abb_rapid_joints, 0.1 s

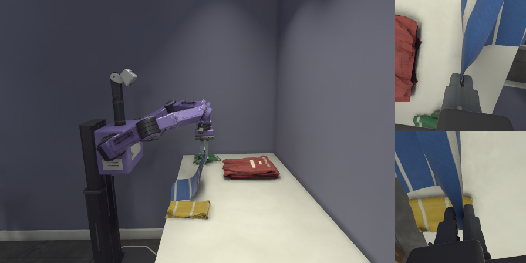R joints 120 31 73 84 -27 -114 -4, 538 -137 1060, -1 0 -100, 100 1 -1, 11. L joints 120 30 74 84 -27 -113 -1, 533 126 1061, -1 0 -100, -100 -1 1, 3. Torso joints 701. Base. Camera 559 -1463 1456, -4 98 -21, 100 4 -3
T_ROB_R: MoveAbsJ [120.3,31.1,72.9,83.6,-26.8,-113.7,-4.1], vmax, fine, tool0;
T_ROB_R: g_MoveTo 11.0;
T_ROB_L: MoveAbsJ [120.2,30.3,73.6,84.3,-26.7,-113.2,-1.2], vmax, fine, tool0;
T_ROB_L: g_MoveTo 2.5;
Set_torso [701.3];
Set_base [0.0,0.0,0.0];

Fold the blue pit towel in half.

T_ROB_R: MoveAbsJ [114.9,29.5,72.6,80.4,-33.0,-108.9,-8.3], vmax, fine, tool0;
T_ROB_R: g_MoveTo 5.1;
T_ROB_L: MoveAbsJ [114.7,28.7,73.2,81.0,-32.9,-108.5,-5.4], vmax, fine, tool0;
T_ROB_L: g_MoveTo 1.4;
